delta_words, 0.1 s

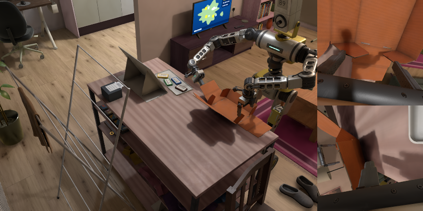R 320 1154 1626, 38 49 -78, -29 87 41, 0. L 531 1094 1295, 9 99 7, 79 -12 60, 110. Base. Camera 2058, -1 63 78, 100 1 0

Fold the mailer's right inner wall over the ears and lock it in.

R right 0 L right 13 down 3 away 10 tipright 1 open 1 B500500500
